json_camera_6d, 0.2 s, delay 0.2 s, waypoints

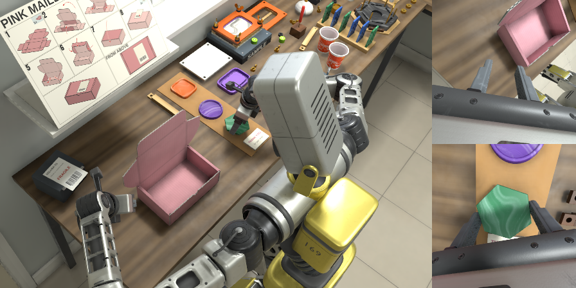R 76 -78 1636, -28 52 81, 36 -72 59, 83. L -252 166 1254, 15 11 98, 98 -11 -14, 40. Base. Camera 1303, 8 -59 -80
{"right": {"position": [0.076, -0.078, 1.636], "rotation": [-0.889, -0.457, -0.020, 0.359, -0.724, 0.589], "gripper": 0.083}, "left": {"position": [-0.252, 0.166, 1.254], "rotation": [-0.098, -0.988, 0.123, 0.983, -0.115, -0.140], "gripper": 0.040}, "base": [0.000, 0.000, 0.000]}

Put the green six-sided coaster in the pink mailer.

{"right": {"position": [0.041, -0.043, 1.532], "rotation": [-0.735, -0.660, 0.156, 0.632, -0.581, 0.513], "gripper": 0.078}, "left": {"position": [-0.251, 0.167, 1.253], "rotation": [-0.100, -0.987, 0.126, 0.984, -0.117, -0.138], "gripper": 0.040}, "base": [0.001, 0.000, 0.000]}
